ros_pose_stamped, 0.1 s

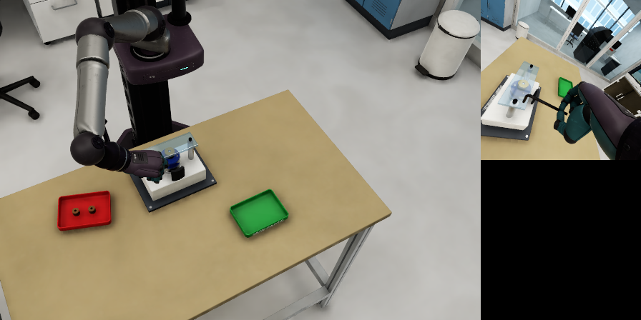R 612 -173 195, -7 13 -99, 19 97 12, 0, tips 18 38 106, 19 52 107, 7 45 62, -10 43 56, -22 41 51. Base. Camera 1347 -325 1255, -52 29 -80, 43 90 5
pose: {position: {x: 0.6115, y: -0.1733, z: 0.1951}, orientation: {x: -0.094, y: -0.993, z: -0.062, w: 0.039}}
gripper: {position: 0.0000}
thumb: {thumb_x: 0.0180, thumb_y: 0.0379, thumb_z: 0.1057}
index: {index_x: 0.0192, index_y: 0.0517, index_z: 0.1072}
middle: {middle_x: 0.0066, middle_y: 0.0448, middle_z: 0.0622}
ring: {ring_x: -0.0100, ring_y: 0.0429, ring_z: 0.0558}
little: {little_x: -0.0217, little_y: 0.0414, little_z: 0.0509}
base: {forward: 0.0000, left: 0.0000, turn_left: 0.000}

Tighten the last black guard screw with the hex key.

pose: {position: {x: 0.6008, y: -0.1734, z: 0.1911}, orientation: {x: -0.094, y: -0.993, z: -0.061, w: 0.043}}
gripper: {position: 0.0003}
thumb: {thumb_x: 0.0199, thumb_y: 0.0488, thumb_z: 0.1000}
index: {index_x: 0.0221, index_y: 0.0406, index_z: 0.0999}
ring: {ring_x: -0.0101, ring_y: 0.0432, ring_z: 0.0556}
little: {little_x: -0.0211, little_y: 0.0406, little_z: 0.0516}
base: {forward: 0.0000, left: 0.0001, turn_left: 0.000}
